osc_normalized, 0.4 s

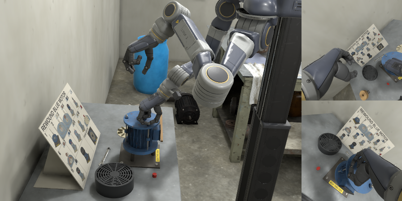R 396 49 191, 0 0 -100, 98 19 0, 0, tips 17 36 107, 19 56 109, 7 45 63, -10 43 56, -22 42 51. L 443 165 472, 2 1 -100, -98 17 -2, 26, tips 15 -27 124, 24 -67 125, 7 -67 125, -10 -40 66, -21 -39 59. Base. Camera 406 1308 898, -1 -90 -43, -100 -2 5

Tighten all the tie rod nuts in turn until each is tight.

[-0.003, -0.004, 0.002, -0.012, -0.005, -0.300, 0.99, 0.000, 0.000, 0.000, 0.000, 0.000, 0.000, 0.000, 0.000, 0.000, 0.000, 0.000, 0.000, 0.000, 0.000, 0.000, 0.000, 0.002, 0.000, 0.000, 0.000, 0.000, 0.45, 0.000, 0.000, 0.000, 0.000, 0.000, 0.000, 0.000, 0.000, 0.000, 0.000, 0.000, 0.000, 0.000, 0.000, 0.000, 0.000, 0.000, 0.000]
